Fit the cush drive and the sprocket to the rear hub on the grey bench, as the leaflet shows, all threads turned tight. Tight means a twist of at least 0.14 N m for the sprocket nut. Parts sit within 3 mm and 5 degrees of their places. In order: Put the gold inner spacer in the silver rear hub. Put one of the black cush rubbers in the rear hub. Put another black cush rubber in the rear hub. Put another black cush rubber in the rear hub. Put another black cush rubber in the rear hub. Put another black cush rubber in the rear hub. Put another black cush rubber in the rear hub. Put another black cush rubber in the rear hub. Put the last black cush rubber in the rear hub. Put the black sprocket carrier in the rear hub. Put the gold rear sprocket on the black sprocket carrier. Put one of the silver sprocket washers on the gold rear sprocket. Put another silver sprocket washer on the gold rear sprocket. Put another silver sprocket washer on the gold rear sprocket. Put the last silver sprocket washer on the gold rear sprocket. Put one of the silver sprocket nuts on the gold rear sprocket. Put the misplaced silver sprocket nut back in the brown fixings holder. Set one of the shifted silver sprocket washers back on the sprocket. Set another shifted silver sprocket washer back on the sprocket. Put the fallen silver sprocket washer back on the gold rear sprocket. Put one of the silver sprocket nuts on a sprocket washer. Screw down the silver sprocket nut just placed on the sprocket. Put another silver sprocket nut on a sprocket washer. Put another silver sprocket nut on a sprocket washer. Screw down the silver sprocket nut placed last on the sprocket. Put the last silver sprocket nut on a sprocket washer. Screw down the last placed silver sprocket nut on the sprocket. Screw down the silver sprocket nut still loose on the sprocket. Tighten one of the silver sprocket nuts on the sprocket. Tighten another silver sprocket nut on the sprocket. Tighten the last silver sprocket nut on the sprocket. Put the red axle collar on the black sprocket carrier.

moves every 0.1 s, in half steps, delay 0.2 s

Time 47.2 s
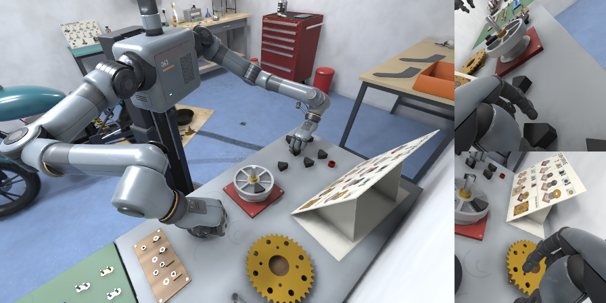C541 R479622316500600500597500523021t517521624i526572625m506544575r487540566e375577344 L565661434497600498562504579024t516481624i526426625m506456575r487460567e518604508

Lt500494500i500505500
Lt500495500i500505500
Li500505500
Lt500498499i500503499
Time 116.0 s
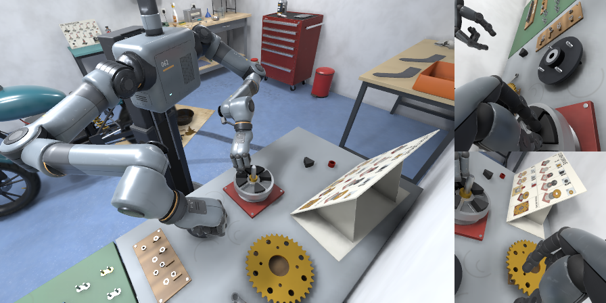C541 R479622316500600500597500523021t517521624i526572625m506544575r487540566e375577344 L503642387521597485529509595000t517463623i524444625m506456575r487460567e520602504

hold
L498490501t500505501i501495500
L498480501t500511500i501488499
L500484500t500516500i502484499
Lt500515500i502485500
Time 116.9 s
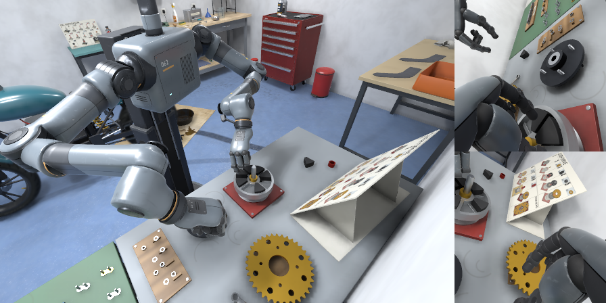C541 R479622316500600500597500523021t517521624i526572625m506544575r487540566e375577344 L503639387521597485530509595023t517480624i526426625m506456575r487460567e521601503

L497506497500498500500
L497510495
L496508491502498499500
L495502489500498500500
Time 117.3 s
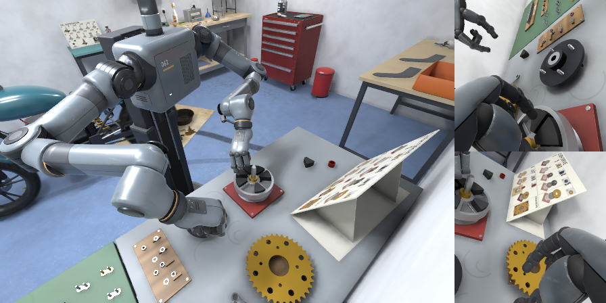C541 R479622316500600500597500523021t517521624i526572625m506544575r487540566e375577344 L503640386521597485529509595024t517482624i526426625m506456575r487460567e520601503

L496500493500498500500
hold
hold
hold
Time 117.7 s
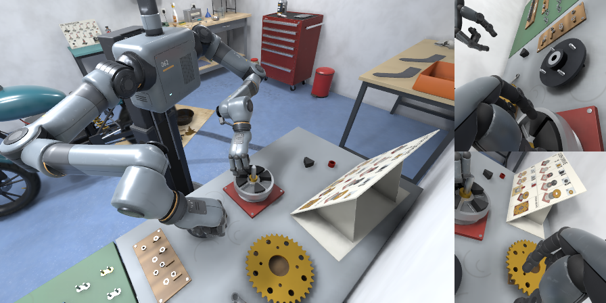C541 R479622316500600500597500523021t517521624i526572625m506544575r487540566e375577344 L502641384521597486528508596024t517482624i526426625m506456575r487460567e520602501

Lt500494500i500504500
hold
Li500504500
Lt500495500i500504500
Lt500496500i500504500
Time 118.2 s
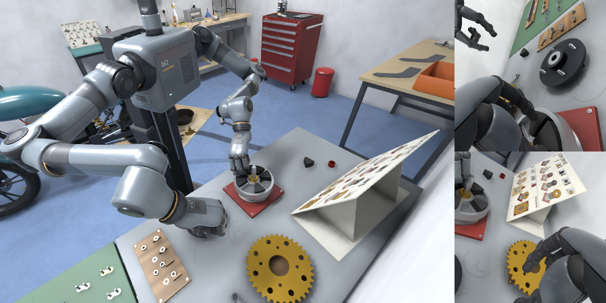C541 R479622316500600500597500523021t517521624i526572625m506544575r487540566e375577344 L502641385521597486528508596017t517476624i526429625m506456575r487460567e520602501

Lt500496500i500504500
Lt500496500i500504500
Lt500496500i500504500
Lt500496500i500504500
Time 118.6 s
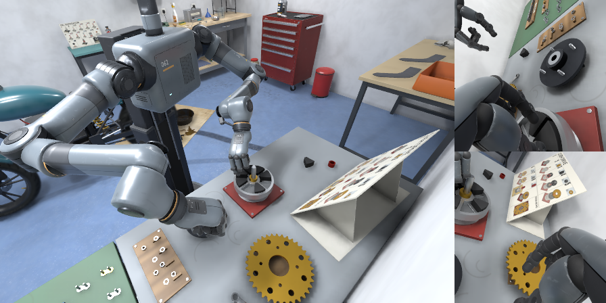C541 R479622316500600500597500523021t517521624i526572625m506544575r487540566e375577344 L502641385521597486528508596011t517472624i525434625m506456575r487460567e520602501

Lt500496500i500505500
Lt500496500i500505500
Lt500495500i500505500
Li500505500
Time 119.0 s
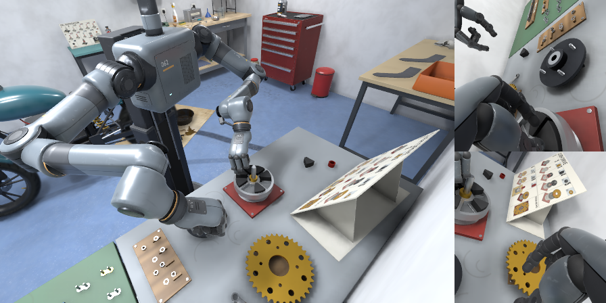C541 R479622316500600500597500523021t517521624i526572625m506544575r487540566e375577344 L502641385521597486528508596004t517468624i525438625m506456575r487460567e520602501

Lt500497499i500503499m500500499
Lt500499500i500502500m500500499
Lt500497499i500503499
Lt500494498i499506498m500500497r500500497
Lt499500500i500500501m500500501r500501500
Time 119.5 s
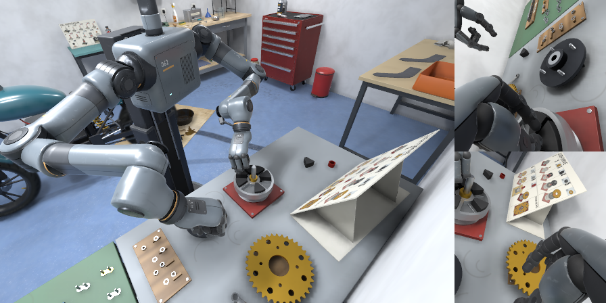C541 R479622316500600500597500523021t517521624i526572625m506544575r487540566e375577344 L502641385521597486528508596000t517463623i524444625m506456574r487460567e520602501

Lt500499500i500501500m500500501r500500499
Lt501497499i500503499m500500498r500499498
Lt500502501i500499500m500500501r500499501
L500502500m500500501
L500506500
L500510500
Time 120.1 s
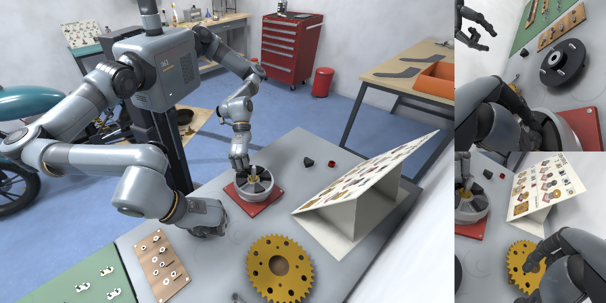C541 R479622316500600500597500523021t517521624i526572625m506544575r487540566e375577344 L502641385521597486528508596000t517461623i524446624m506456574r487459565e520602501

L500510500
L500510500
L500512500
L501512502
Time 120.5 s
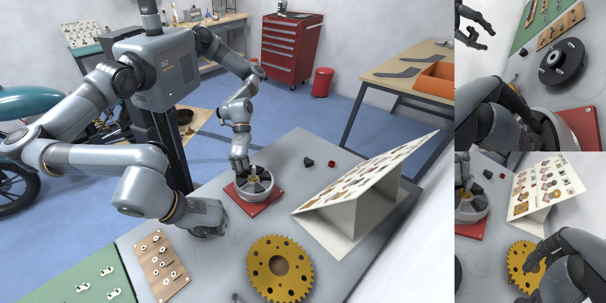C541 R479622316500600500597500523021t517521624i526572625m506544575r487540566e375577344 L502643384521597486528508596000t517463624i524444625m506456575r487459567e519603501

L500500500
hold
hold
hold
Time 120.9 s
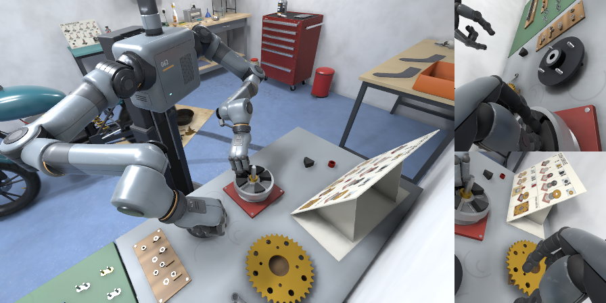C541 R478622316500600500597500523021t517521624i526572625m506544575r487540566e375577344 L502643384521597486528508596000t516463624i524444625m506456575r487459567e519603501

Li500499501
hold
L501500502t500502499i500496500
L501490502t501509500i501489500
